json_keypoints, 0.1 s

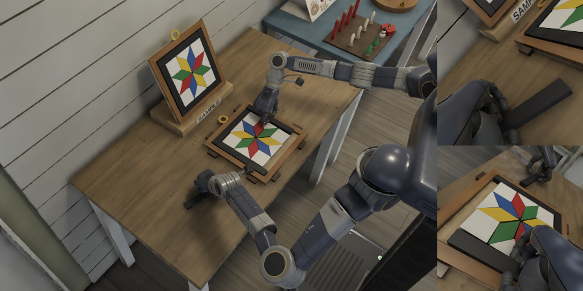R 554 -104 22, -16 -6 -99, -1 100 -6, 11, tips 17 28 107, 18 63 108, 6 45 65, -10 42 58, -22 41 52. L 536 279 7, 0 0 -100, -96 28 0, 19, tips 16 -23 107, 17 -71 107, 6 -44 74, -10 -40 66, -21 -39 59. Base. Camera 61 823 1243, 38 -46 -80, -78 -63 0
{"right": {"points": [572.9, -97.0, 140.4, 553.8, -119.9, 23.1, 553.6, -88.8, 21.2], "thumb": [17.1, 27.8, 107.4], "index": [17.6, 63.3, 108.5], "middle": [6.2, 44.5, 64.7], "ring": [-10.1, 42.1, 57.5], "little": [-21.6, 40.8, 52.5]}, "left": {"points": [535.4, 278.8, 127.1, 516.9, 284.3, 7.0, 554.7, 273.3, 7.1], "thumb": [16.3, -22.9, 106.6], "index": [16.8, -70.7, 107.4], "middle": [6.3, -43.8, 73.9], "ring": [-9.7, -40.2, 65.7], "little": [-21.0, -38.7, 59.3]}, "base": [0.0, 0.0, 0.000]}

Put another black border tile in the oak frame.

{"right": {"points": [573.3, -97.0, 140.7, 554.3, -114.4, 23.0, 554.1, -94.4, 21.8], "thumb": [17.3, 31.0, 105.3], "index": [18.6, 58.3, 106.5], "middle": [6.3, 44.6, 64.7], "ring": [-10.5, 41.6, 58.0], "little": [-21.0, 40.4, 52.8]}, "left": {"points": [535.4, 279.0, 127.0, 518.8, 283.9, 6.9, 552.8, 273.9, 7.1], "thumb": [17.3, -26.9, 106.6], "index": [16.8, -66.7, 107.4], "middle": [6.3, -43.7, 73.8], "ring": [-9.8, -40.2, 65.5], "little": [-21.3, -39.3, 58.8]}, "base": [-0.1, 0.0, 0.000]}
